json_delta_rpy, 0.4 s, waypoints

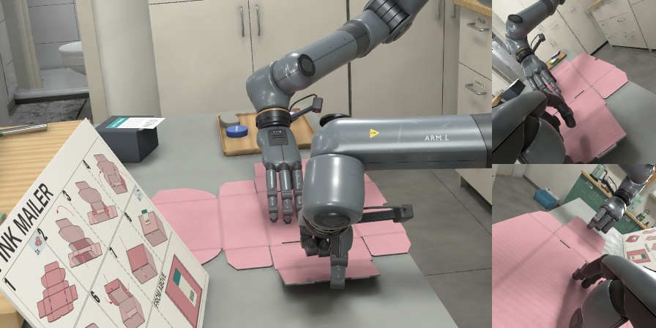R 481 -26 796, 2 5 -100, -1 100 5, 96, tips 17 -13 121, 29 106 123, 6 106 125, -18 107 121. L 449 241 804, 0 -16 -99, -1 99 -16, 30, tips 17 -13 109, 27 -75 109, 6 -44 75, -13 -40 66. Base. Camera 586 1177 1321, -2 -94 -35, -100 5 -7

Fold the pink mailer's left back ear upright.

{"right": {"position": {"x": -0.8, "y": -1.0, "z": -12.8}, "rotation": {"roll": -2.0, "pitch": 0.8, "yaw": 0.3}, "thumb": {"thumb_x": -1.0, "thumb_y": -4.0, "thumb_z": -2.0}, "index": {"index_x": 0.0, "index_y": -0.4, "index_z": 0.1}, "middle": {"middle_x": 0.0, "middle_y": 6.8, "middle_z": 0.1}, "ring": {"ring_x": 0.0, "ring_y": -0.1, "ring_z": 0.0}}, "left": {"position": {"x": 2.1, "y": -17.3, "z": 17.0}, "rotation": {"roll": -6.2, "pitch": 0.1, "yaw": -0.6}, "grip": 0.19, "thumb": {"thumb_x": 0.2, "thumb_y": -11.7, "thumb_z": -5.0}, "index": {"index_x": 0.1, "index_y": -0.8, "index_z": 0.0}, "middle": {"middle_x": 0.0, "middle_y": 0.0, "middle_z": 0.1}, "ring": {"ring_x": 0.0, "ring_y": -0.2, "ring_z": -0.6}}, "base": {"forward": 0.0, "left": 0.0, "turn_left": -0.1}}
